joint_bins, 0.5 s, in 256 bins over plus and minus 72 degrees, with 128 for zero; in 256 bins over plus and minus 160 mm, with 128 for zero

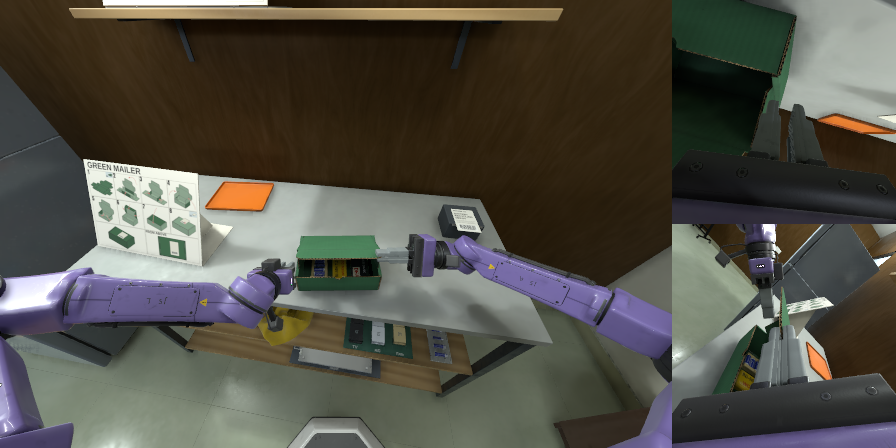R joints 81 66 80 105 21 -62 28, 472 -109 185, -1 100 0, 54 1 84, 2. L joints 105 56 61 140 -130 -79 125, 483 131 117, 78 -13 -62, 7 99 -12, 14. Torso joints 748. Base. Head 0 44. Camera 132 0 618, 72 0 -69, 0 -100 0

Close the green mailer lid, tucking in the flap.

125 128 130 128 127 128 114 1 144 134 127 121 163 142 80 78 128 128 128 128 128 128
